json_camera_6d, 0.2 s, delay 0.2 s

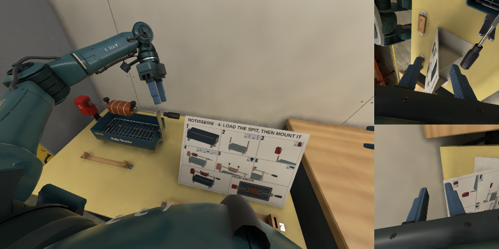R 428 30 307, 9 -6 99, -7 99 7, 30. L -97 -90 489, 24 94 25, 19 -30 93, 50. Base. Head 18 44. Camera 596, 0 -72 -69
{"right": {"position": [0.428, 0.030, 0.307], "rotation": [0.993, 0.081, -0.089, -0.075, 0.995, 0.068], "gripper": 0.030}, "left": {"position": [-0.097, -0.090, 0.489], "rotation": [-0.951, 0.175, 0.253, 0.194, -0.298, 0.935], "gripper": 0.050}, "base": [0.000, 0.000, 0.000], "head": [0.313, 0.768]}

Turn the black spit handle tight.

{"done": true}
